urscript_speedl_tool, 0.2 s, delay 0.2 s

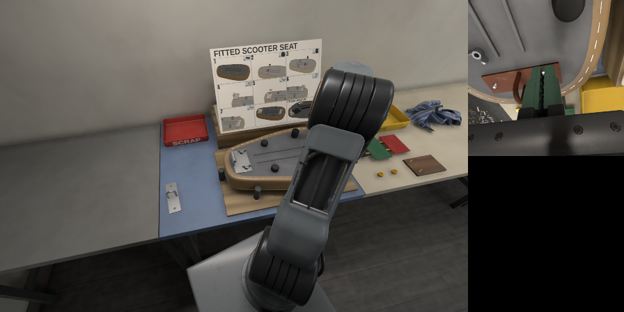R 300 511 548, -1 100 0, -18 0 98, 2. Base. Camera 647, 0 77 64, 100 0 0

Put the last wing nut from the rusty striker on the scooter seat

speedl(in_tool([0.045, -0.024, 0.033, 0.03, -0.01, 1.48]), a=5)
rq_move(255)
set_base([0.000, 0.000, 0.00])
